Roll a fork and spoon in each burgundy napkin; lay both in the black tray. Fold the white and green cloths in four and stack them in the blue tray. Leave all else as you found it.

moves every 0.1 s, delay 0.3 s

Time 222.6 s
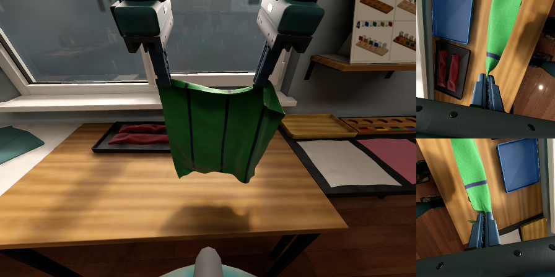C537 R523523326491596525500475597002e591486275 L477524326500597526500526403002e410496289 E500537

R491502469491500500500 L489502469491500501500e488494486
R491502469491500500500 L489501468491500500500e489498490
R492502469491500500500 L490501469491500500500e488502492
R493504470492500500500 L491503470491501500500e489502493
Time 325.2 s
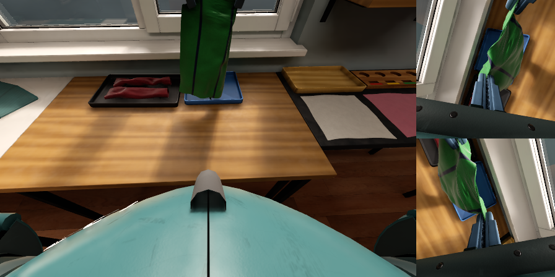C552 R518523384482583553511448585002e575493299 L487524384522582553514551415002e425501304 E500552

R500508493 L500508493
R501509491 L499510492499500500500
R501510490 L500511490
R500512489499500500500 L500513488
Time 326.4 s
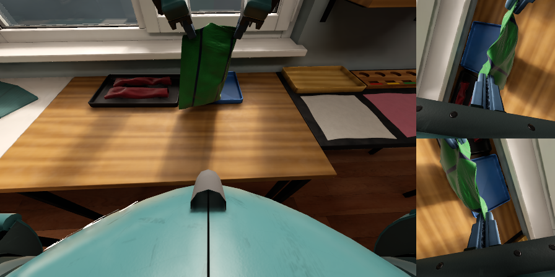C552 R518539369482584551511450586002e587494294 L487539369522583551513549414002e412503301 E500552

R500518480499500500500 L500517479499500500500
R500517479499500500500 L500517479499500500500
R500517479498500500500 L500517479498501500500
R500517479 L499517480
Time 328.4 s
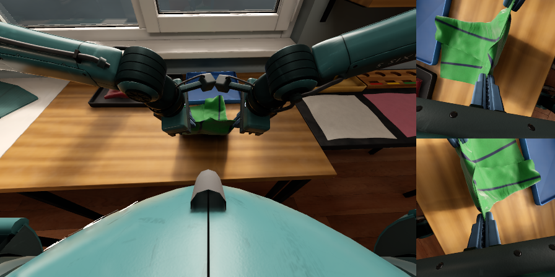C552 R518580325481590540508461592002e596499292 L488580325524589539510538408002e401514300 E500552

R501520481497500500500e495507507 L500520481497501500500
R501520482 L500519482
R500519482498499500500 L499518483498500500500
R500517483498499500500 L499517483497500500500
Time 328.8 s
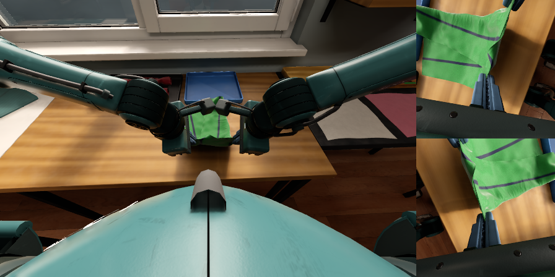C552 R518589316480591537508464593002e595503296 L488589316524590536509535407002e402519302 E500552

R500515484498499500500 L500516485e504507504
R500513486498500500500 L500514486498501500500
R501512488498500500500 L500512487
R500510490 L499510489
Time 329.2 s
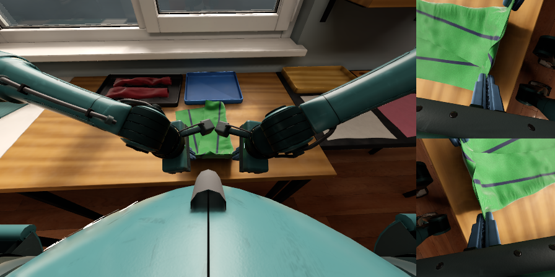C552 R518596309480592534507467594002e593508299 L488597309524591534509532406002e404523304 E500552

R500508491498500500500 L499508491498500500500
R500507492 L500506493
R500506494 L500505494
Re496499502 L500503497
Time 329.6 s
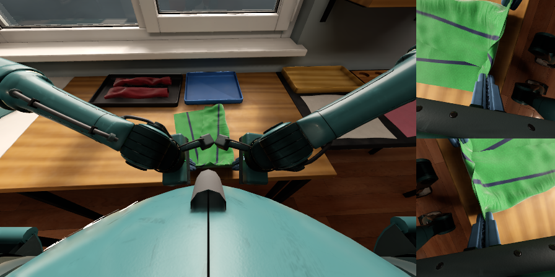C552 R518601304480593532507469595002e592512301 L487601304525592532508530405002e405527305 E500552

R500501499 L500501499
hold
hold
R501500500500499500520 L500500500500500500520
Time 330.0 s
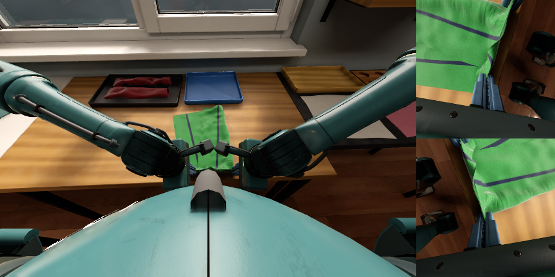C552 R518603303480593531507469595002e591513302 L488603303525592531508530405002e406528305 E500552

hold
hold
hold
hold
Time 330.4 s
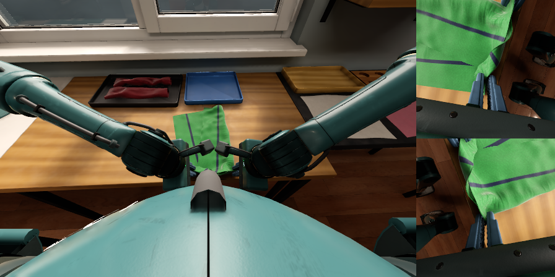C552 R518603303480593531506469595015e591513302 L488603303525592531508530405017e406528305 E500552

hold
R500496499498500499500 L499496499499501500500
R500493499497500498500 L498492498497501501500
R501490499496499498500 L498488498496501501500
R502487498495499498500 L498485498495501501500
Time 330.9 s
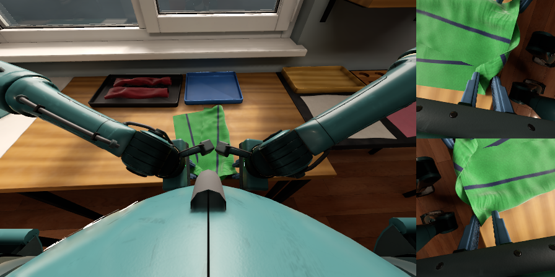C552 R518603302480593531506470595022e591512302 L487603303525592531508530405022e405528305 E500552

R503484497493499497500 L497482498494502501500
R503483497493498496500 L496481500494501501500
R502484498494496496500 L497484505495496500500
R501487500495493497500 L498488511497492500500
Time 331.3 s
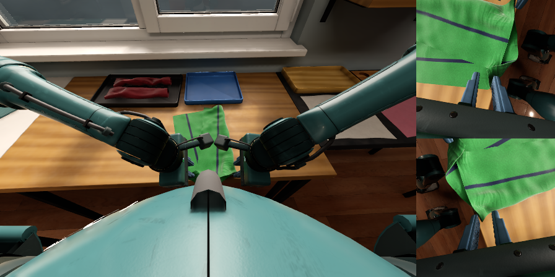C552 R519598302483596524504476597022e592506299 L486597302524594524506523403022e402522303 E500552

R501492502497490497500 L499491516497490501500
R500495503499488497500 L499492520497488501500
R500496502500487497500 L499493521498487501500e502492500
R500496503500487497500 L499493520498487501500
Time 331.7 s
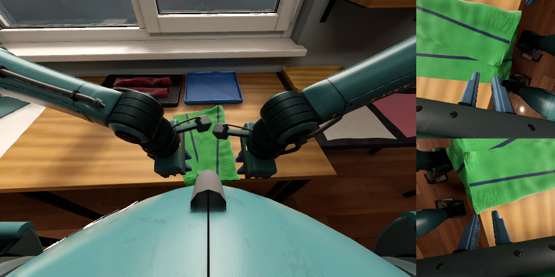C552 R520591301486598514495485599022e593502296 L485591305522596519513517402022e401519301 E500552

R500496503500487497500 L499493520497487501500
R499496503499487497500e496496501 L499493520497487500500
R499497503499487497500 L499494520498487500500
R500497503500486497500 L498494520498488501500
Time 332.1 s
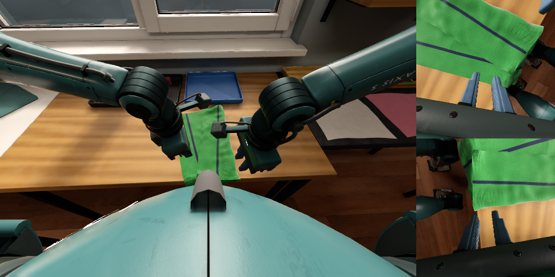C552 R520589302488599512475486596022e593501296 L485587314517597519532513406022e402516301 E500552

R501496503500486497500 L499494520498488501500
R500496503499487497500 L500494521498487501500
R497498503499487497500 L502497521498487500500
R495500503500487498500 L504500521498487500500
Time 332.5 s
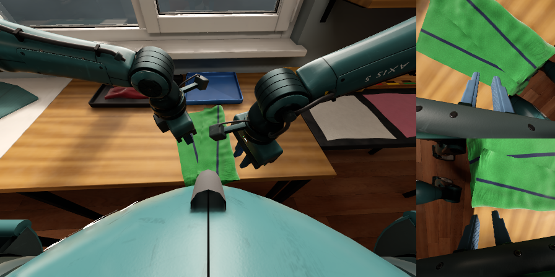C552 R519588304491599509455488588022e592500296 L484584323513598518549509413022e404515302 E500552

R492502502500487498500 L505503521499487500500
R491503502499487498500 L507504521500488499500
R490503501499487499500 L507505522499488499500
R489503501500487499500 L507505522499487499500e517501507
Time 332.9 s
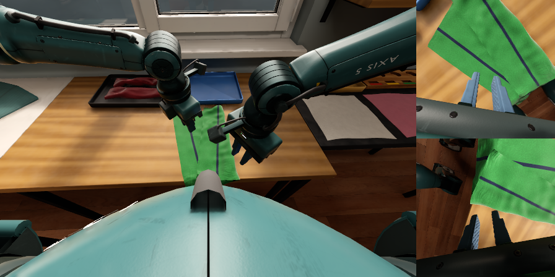C552 R518587305493600506438491578022e589501298 L485584332509598517566507425022e409516305 E500552

R489503502500486499500 L507505521499487500500
R490503502499486499500 L507505521500487500500
R490503502499487499500e488501505 L507505521499487499500
R490503501500487499500 L507505521499487499500
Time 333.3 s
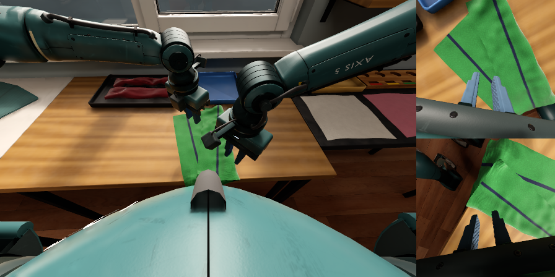C552 R513588305495600505423493563022e584503301 L488586342507598517579505439022e416517308 E500552

R490503501500487498500 L507505521499487499500
R490503502499487498500 L507505522500488499500
R490504502499487499500 L507505522500488500500
R490503502500486499500 L507505521499487500500
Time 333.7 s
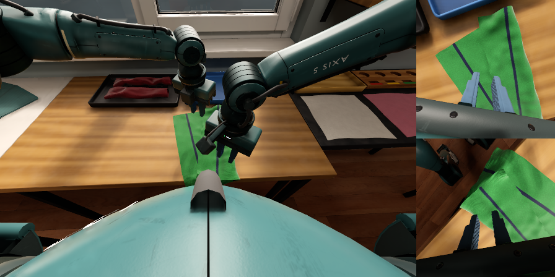C552 R509589306496600503411495546022e579504304 L491588351504599516590503456022e423520311 E500552

R490503501500487499500 L507504519499488499500
R491503501500489499500 L506504518499489499500e518504503
R492502501499490499500 L505504517500490500500
R493502501499491499500 L505503515500491500500
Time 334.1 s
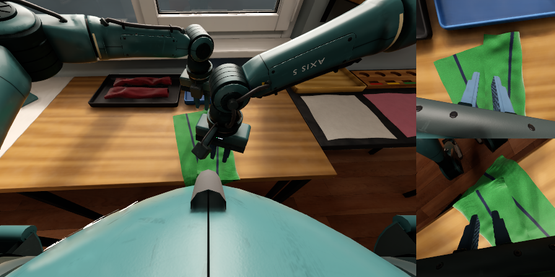C552 R504591307498600501404498527022e573506306 L494590360502599515597502474022e431523313 E500552

R494502501500492499500 L504503512500493499500
R495501501500494500500 L503502509500495499500
R497501501500495500500 L503501508500496500500
R498501501500496500500 L503501506500496500500
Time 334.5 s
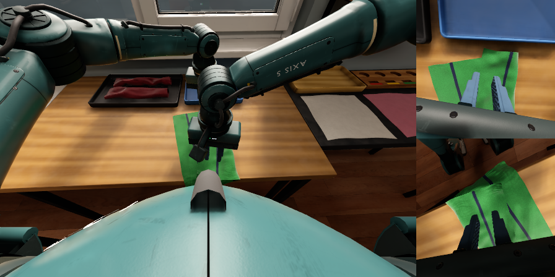C552 R501592307499600500401500512022e570508308 L496592367500599514599501489022e438525314 E500552

L501501503
hold
hold
R499503499 L501503500
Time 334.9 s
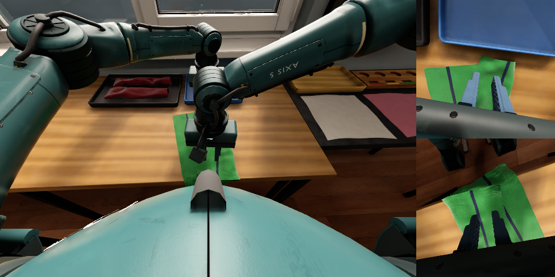C552 R499592308500600500400500505022e569509308 L497592370500599514600501495022e441527314 E500552

R498505498 L501505500499500500500
R497508497 L502508501
R496510497 L503510501499500500500
R496511497 L503512500498500500500
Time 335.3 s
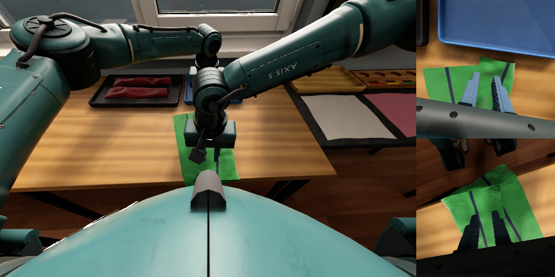C552 R499594307500600500400500505022e568509309 L498594370500599513600501495022e442527314 E500552

R496511497 L502512500
R497511497 L502512500499500500500
R498511498e494504502 L502511501499500500500
R498512499e494504502 L501512501
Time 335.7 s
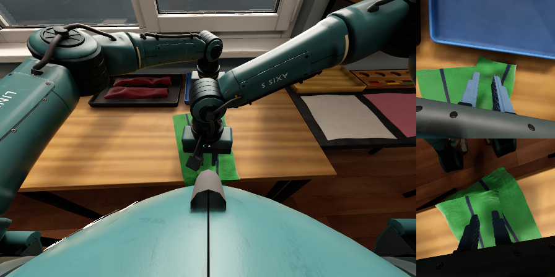C552 R497598306500600500400500505022e565512310 L499598370500599511600500495022e444531314 E500552

R499512500e495505502 L500511500499500500500
R500510500 L500509500
R500506500 L500507500499500500500
R500503500
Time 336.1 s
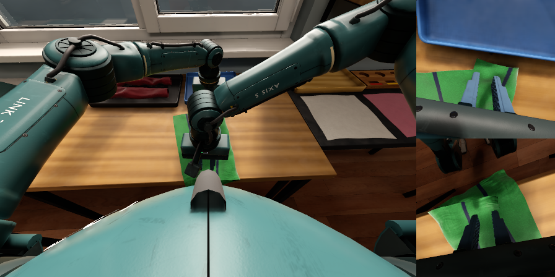C552 R497604305500600500400500505022e563514311 L499604371500600509600500495022e446534314 E500552

hold
hold
hold
L500500500
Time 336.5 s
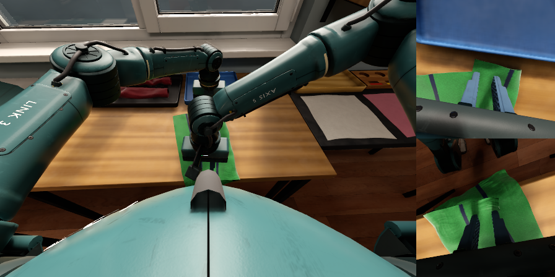C552 R496605305500600500400500505022e562515311 L499605371500600509600500495022e447536314 E500552

R500501500 L500502500
R500504500 L500505500
R500506500 L500506500
R500504500 L500505500
L500504500
R500503500
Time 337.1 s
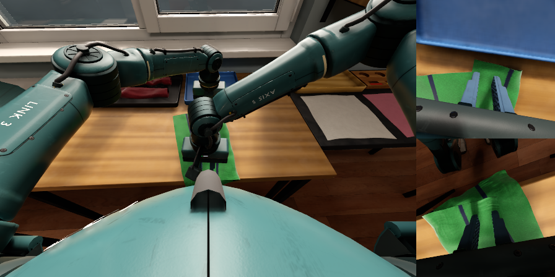C552 R496606306500600500400499505022e562516312 L499606371500600509600500495022e447536314 E500552

R500502500 L500503500
hold
hold
R500501500 L500502500
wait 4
R500502500500500500492 L500502500500500500492
hold
R501501500500500499492 L500502500500500500493
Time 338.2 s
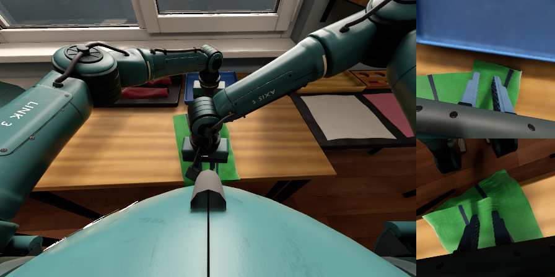C552 R496606306500600500400500505022e562516312 L499606371500600509600500495022e447536314 E500552

R501501500500500499494 L501503500
R501502500500500500495 L501503500500500500497
R500502500500500500497 L501502500
R501502500500500500497 L500502500500500500497
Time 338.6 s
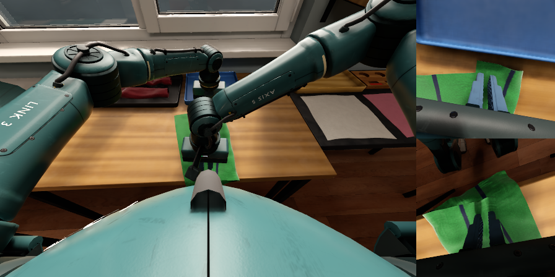C552 R496606306500600500400500505008e562515312 L499606371500600509600501495009e447536314 E500552

hold
hold
R501501500 L500503500
hold
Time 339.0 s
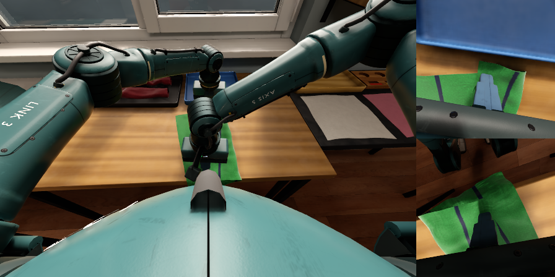C552 R496606306500600501400500505000e562516312 L499606371500600509600501495000e447536314 E500552

R501502500 L500502500
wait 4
L500503500
R500501500
hold
R500502500 L500502500
hold
hold
R501497500 L500497500
R501492500 L500493500
R500489500 L500489500
R499489500 L500489499
R499493500 L500493500
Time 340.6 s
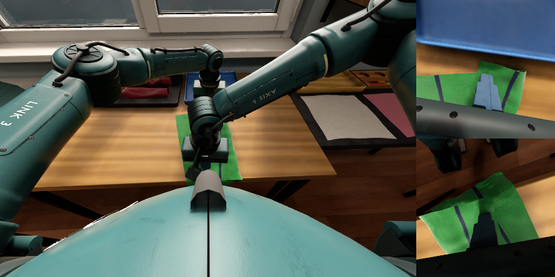C552 R497604305500600500400500505000e563515311 L499605371500600509600501495000e447535314 E500552

hold
hold
hold
R500500500500500500530 L500501500500500500530
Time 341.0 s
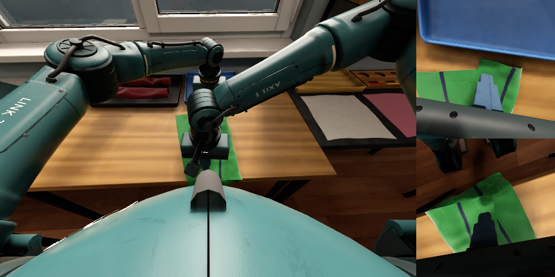C552 R496601305500600500400500505000e563513311 L499602371500600509600501495000e446534314 E500552

hold
hold
hold
hold
hold
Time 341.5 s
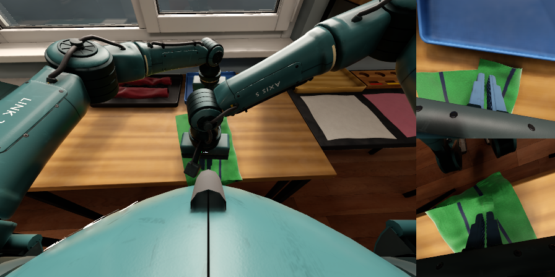C552 R496601305500600500400500505015e564513311 L499602371500600509600501495015e446534314 E500552

hold
hold
R501503500 L501502499499500499500
R502505501 L503504498
R503505501 L503506498
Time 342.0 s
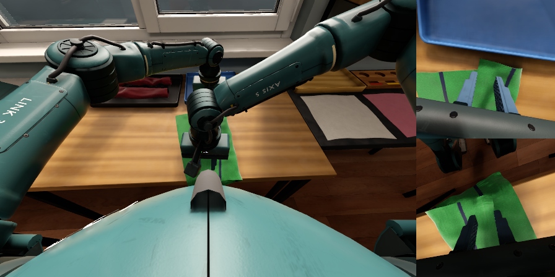C552 R496601305500600500400500505030e564513311 L499602371500600509600501495030e446534314 E500552

R503505501 L504506498499500500500
R503505500 L503505498
R502505500 L503504498
R501503501 L502503499
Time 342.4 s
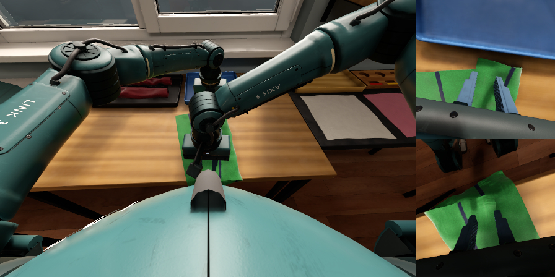C552 R498604306500600500400500505030e564514311 L501604370501600507600500495030e447536314 E500552

hold
hold
hold
R500502500 L500502500
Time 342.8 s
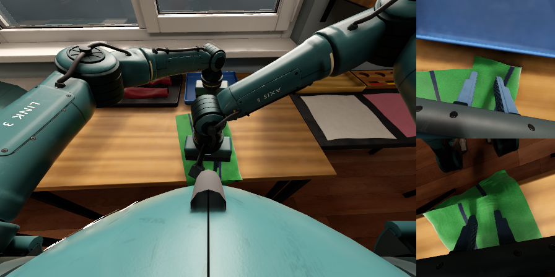C552 R498605306500600500400500505030e564515311 L502605369501600507600500495030e448536314 E500552

R500506500 L500506500
R500507500 L500508500
R500505500 L500507500
hold
L500505500
